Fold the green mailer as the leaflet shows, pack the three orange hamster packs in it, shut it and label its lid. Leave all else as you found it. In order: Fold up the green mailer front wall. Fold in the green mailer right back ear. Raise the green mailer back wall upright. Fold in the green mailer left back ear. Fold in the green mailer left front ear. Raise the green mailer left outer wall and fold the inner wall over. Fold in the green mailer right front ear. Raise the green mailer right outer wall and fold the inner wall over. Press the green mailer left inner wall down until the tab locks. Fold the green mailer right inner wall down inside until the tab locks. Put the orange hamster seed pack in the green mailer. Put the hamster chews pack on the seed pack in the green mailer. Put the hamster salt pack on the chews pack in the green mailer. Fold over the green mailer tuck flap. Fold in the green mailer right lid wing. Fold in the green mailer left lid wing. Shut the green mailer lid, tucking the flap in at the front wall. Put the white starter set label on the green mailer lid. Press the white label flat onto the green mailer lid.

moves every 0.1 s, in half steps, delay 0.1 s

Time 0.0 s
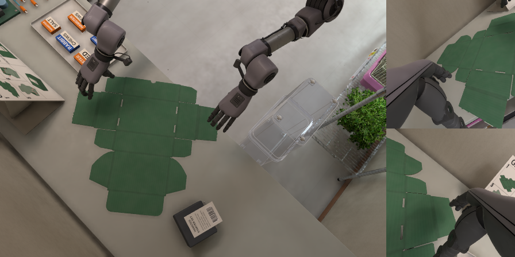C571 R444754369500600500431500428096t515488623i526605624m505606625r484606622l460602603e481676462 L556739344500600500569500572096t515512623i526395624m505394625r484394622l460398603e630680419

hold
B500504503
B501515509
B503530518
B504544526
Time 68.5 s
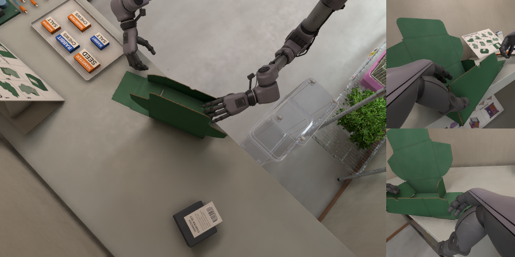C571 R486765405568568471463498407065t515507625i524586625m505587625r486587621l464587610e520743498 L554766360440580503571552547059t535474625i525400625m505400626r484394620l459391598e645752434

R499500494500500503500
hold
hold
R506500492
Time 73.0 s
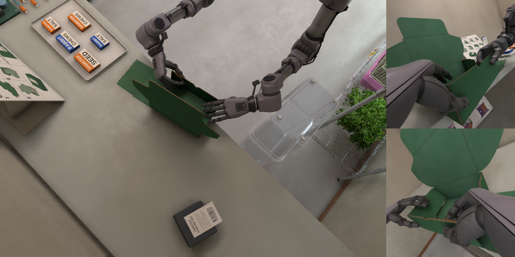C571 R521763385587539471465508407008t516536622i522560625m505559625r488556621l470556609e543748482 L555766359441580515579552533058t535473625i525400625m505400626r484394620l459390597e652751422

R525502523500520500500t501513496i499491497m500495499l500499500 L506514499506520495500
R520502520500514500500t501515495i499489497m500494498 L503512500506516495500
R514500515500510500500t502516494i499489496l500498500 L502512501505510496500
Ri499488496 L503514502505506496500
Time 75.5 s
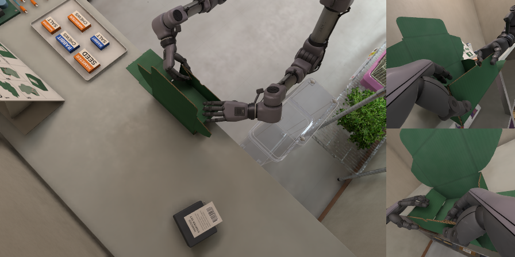C571 R527763390581539456449508414008t515535623i521558625m505558625r488556622l471553609e559751490 L556766358445580525584552518066t536481624i525400625m505400626r484394620l458390595e652749412

R499500502t500499500i500501500m500501500r500501500l500501500 Ll500501500
R493500502 Ll500501500
R485500504t500500499i500502500m500502501r500502500l500502500 Ll499501500
R481498506500502503500t500500499i500502500m500502500r500502500l500502500 Lr501507502l499501500
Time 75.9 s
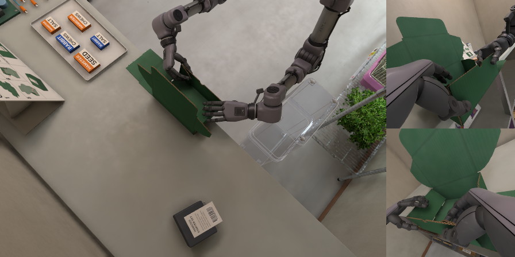C571 R526763391580539455448508415012t515532624i522559626m505559625r488556622l471553609e559751491 L556766358445580525584552518066t536481624i525400625m505400626r484394620l458390594e652749412

R477498511501506506500t500497500i500505500m500505500r500506500l499505500 Ll499501500
R472498517502508511500t500492500i501510499m500509499r499509500l498510500 Ll499502500
R464498525502510514500t500487500i501514499m500512500r499509500l497514500 Ll499502500
R458500533502512517500t500484500i501515499m500512500r499510500l496517500 Ll499502501
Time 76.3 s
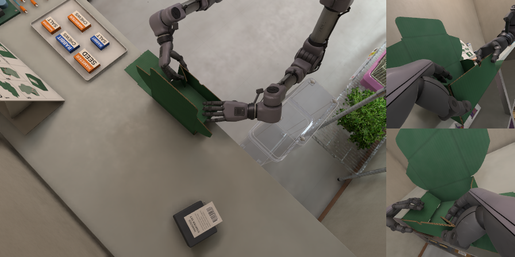C571 R521763392576543452445506417023t515527624i522566625m505564625r488562622l469559609e556751493 L556766358445580525584552518066t536481624i525400625m505400626r484394620l459390594e652749412

R455502544503516520500t500487500i501510500m500511500r499511500l497514500 Ll499501501
R457502555503518522500t500490501i501508501m500511500r499512500l497513500 Ll499501500
R466498569505514526500t500492501i501507501m500511500r499513500l498512500 Ll499502500
R481492583508506536500t500492500i501509500m500511500r499514500l498510499 Ll499502500
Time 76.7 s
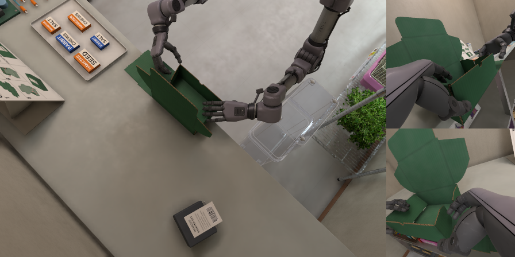C571 R511763401564554445436499424055t515510624i524581625m505580625r487576622l465579610e554752503 L556766358445580525584552518066t536481624i525400625m505400626r484394620l459391593e652749412

R494492588509498542500t500491500i501510500m500511500r499514500l498507499 Ll498502500
R502496588508494543500t500490500i501510500m500511500r499512500l498507498 Ll498502500
R505508591505490544500t500489500i501510500m500510500r499510500l498509497 Ll498502500
R509524589502488541500t500490498i501507500m500510499r499510500l498509496 Ll498502500
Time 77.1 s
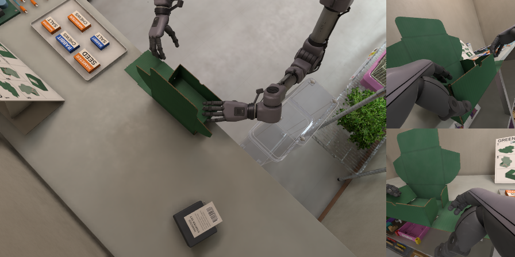C571 R507762420544574448437484424080t515499625i525594626m505594626r485594622l463591608e556751521 L555766358445580525584552518066t536481624i525400625m505400626r484394620l459392592e652749412

R512546574497490538500t500490497i501510498m500510499r499511499l498509495 Ll498501500
R519564552493496540500t500489495i501510496m500511497r499511497l498511494 Ll498501500
R523580532490502540500t500488494i501511494m500511495r499511495 Ll498502500
R522590517488508536500t500488494i501511493m500511494r499508495l498510493 Ll498502500
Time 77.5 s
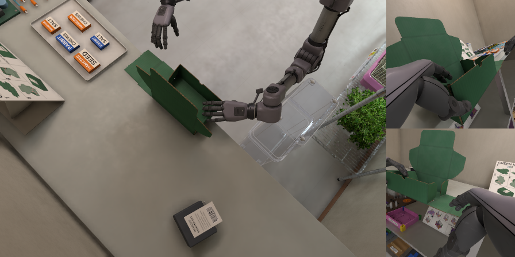C571 R509771436522583449450465421096t515485622i526606624m505607624r484608621l460601604e562745541 L555766359445580525584552518066t536481624i525400625m505400626r484394620l459392592e652749412

R514592508488506533500t500489494i501512492m500511493r499508495l498510492 Ll498502500
R505588504487500530500t500490492i501511492m500511492r499507494l497512489 Ll497501500
R491582498487496528500t500489491i501511492m500510492r499511492 Lr501508502l497501500
R470572487491490526500t500491492i501511491m500510491r499512490l498511489 Ll497501499
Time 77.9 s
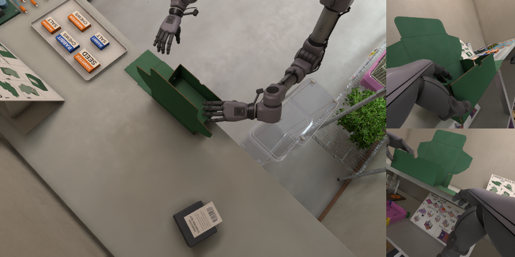C571 R511791437499581441459446427096t515471615i528620614m505622615r483619614l458612596e573743542 L556766358446580526584552518066t536481624i525400625m505400626r484394620l459392591e652749412

R453552475496488519500i501508493m500508493r499508493 Ll497501499
R447526463499490512500r499506494 Lr501509502l500500499
R461510466501492506500l499504495 Lr501509502
R480502480l499503496
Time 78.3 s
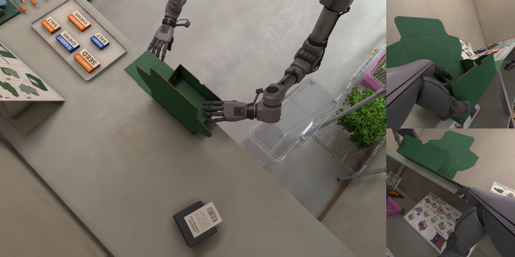C571 R502802432492577437473437427096t515462607i529631605m505632606r481630604l456622586e558746538 L555766359446580526584552518066t536481624i525400625m505400626r484395620l459393590e652749412

hold
hold
hold
hold
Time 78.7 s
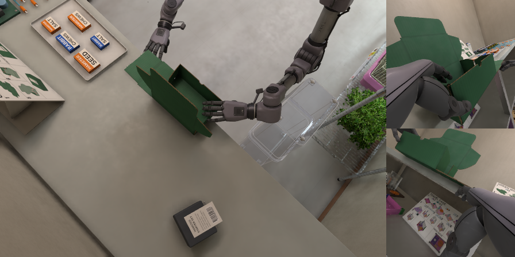C571 R499802430492577437475437426096t515462607i529632605m505633606r481632602l455625582e555747535 L555766359446580526584551518066t536481624i525400625m505400626r484395620l459392590e652749412

hold
R504502501
hold
R503500500
hold
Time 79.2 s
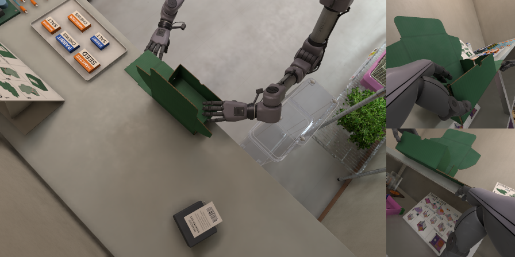C571 R500802430492577437475437426096t515462607i529632605m505633606r481632602l455625582e555747535 L555766359446580526584551518066t536481624i525400625m505400626r484395620l459392590e652749412

hold
L506512502
L506516502
L508520503
L508520503
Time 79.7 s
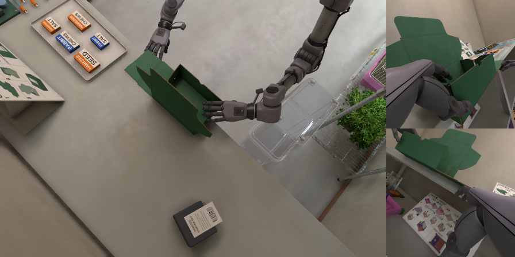C571 R500802430492577437475437426096t515462607i529632605m505633606r481632602l455625582e555747535 L555767359445580525584552518066t536481624i525400625m505400626r484395619l459392589e652749412

L506520502r501508502l500501500
Ll500501500
Ll500501500
Ll500501500
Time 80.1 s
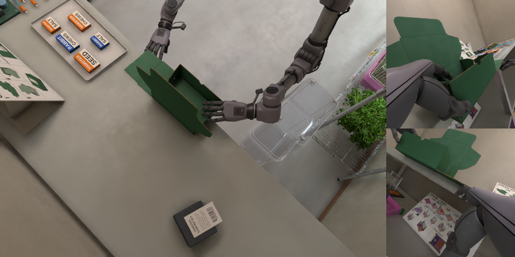C571 R500802430492577437475437426096t515462607i529632605m505633606r481632602l455625582e555747535 L555767359445580525583553517066t536481624i525400625m505400626r484393619l459391588e652749412

Lt500491500l500501500
Lr501507502l500501500
Ll500501500
Lt500491499l500501500
Lt500489498l500501500
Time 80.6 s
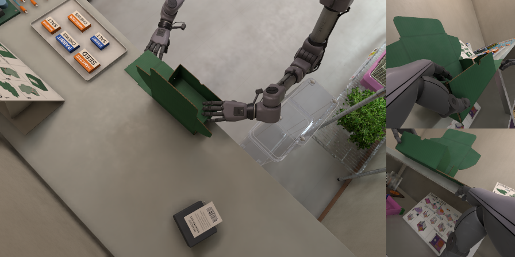C571 R500802430492577437475437426096t515462607i529632605m505633606r481632602l455625582e555747535 L555768359445580525583552517061t536476624i525400625m505400626r484392618l458391587e652749412

Lt500487497r502509503l500501500
Lt500487497r502510503l500501499
Lr502510503l500501499
L504512501r502510503l499501500
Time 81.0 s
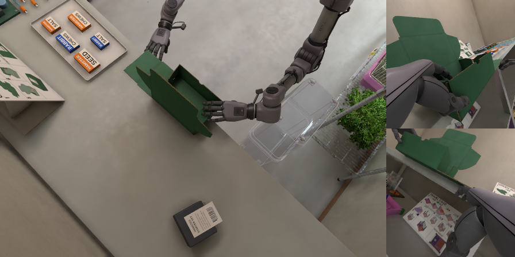C571 R500802430492577437475437426096t515462607i529632605m505633606r481632602l455625582e555747535 L556768359445580525584552517057t537472624i525400625m505400626r484390618l458391586e652749412

hold
hold
L504514501
L504518501
hold
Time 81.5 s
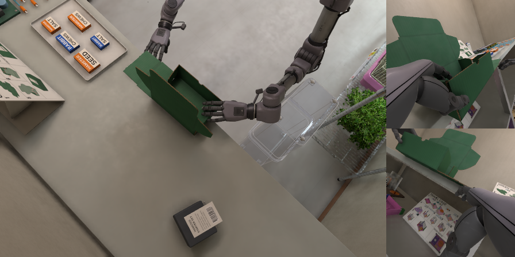C571 R500802430492577437475437426096t515462607i529632605m505633606r481632602l455625582e555747535 L556768359445580525584552517055t537470624i525400625m505400626r483390617l458391585e652749412

L506520502t498505501l500501500
Lt497508501
L506520502t496510501l500501500
L506522502r501508503l500500499
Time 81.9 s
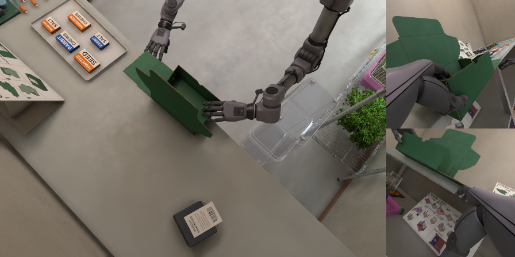C571 R500802430492577437475437426096t515462607i529632605m505633606r481632602l455625582e555747535 L555768359445580524583553517057t536472624i525400625m505400626r483389617l458391585e652749412

Lt500500499
Lt502495499r501509503
L502500501500500500500
Lt502496500
